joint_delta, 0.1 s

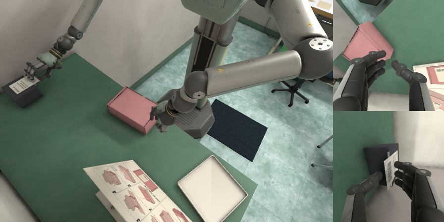R joints 50 51 -93 49 22 3 93, 758 -525 859, 94 3 -35, 35 0 94, 26, tips 0 -22 145, 23 21 147, 0 21 147, -23 21 146. L joints 89 41 -107 93 -53 9 15, 571 137 923, 5 -38 -93, 62 74 -27, 12, tips 0 16 145, 23 -14 147, 0 -14 147, -23 -14 147. Torso joints 796. Base. Camera 867 364 1577, -46 -30 -84, -63 78 7

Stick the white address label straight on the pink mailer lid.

R500500500500500500500495t500504500i500496500m500496500r500496500 L500500500500500500500501t500500500i500500500m500500500r500500500 B500500500
